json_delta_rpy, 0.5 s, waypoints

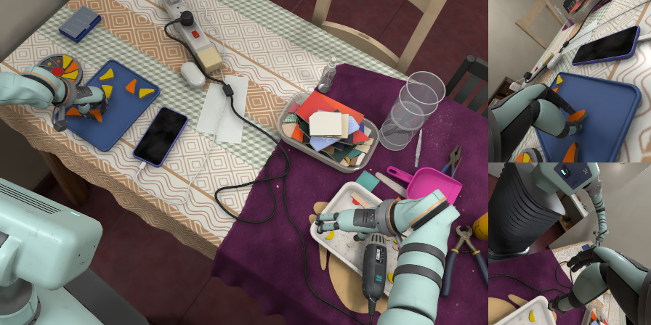R 549 -275 171, 1 12 -99, -45 89 11, 61, tips 12 3 105, 18 76 105, 3 76 105. L 480 353 15, 0 0 -100, -97 26 0, 6, tips 13 -26 104, 13 -53 106, 5 -36 58. Base. Camera 134 -292 1155, 38 23 -90, 63 -77 7

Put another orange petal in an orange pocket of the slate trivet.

{"right": {"position": {"x": 0.2, "y": 0.2, "z": -0.1}, "rotation": {"roll": -0.1, "pitch": 0.0, "yaw": 0.0}, "grip": 0.76, "thumb": {"thumb_x": 0.0, "thumb_y": -0.2, "thumb_z": 0.0}, "index": {"index_x": -0.6, "index_y": 0.9, "index_z": -0.1}, "middle": {"middle_x": 0.0, "middle_y": 0.2, "middle_z": 0.0}}, "left": {"position": {"x": 0.2, "y": -0.3, "z": 29.7}, "grip": 0.00, "thumb": {"thumb_x": 0.2, "thumb_y": -4.7, "thumb_z": -0.6}, "index": {"index_x": 0.5, "index_y": 5.6, "index_z": -2.2}, "middle": {"middle_x": -0.1, "middle_y": 0.1, "middle_z": -0.2}}}
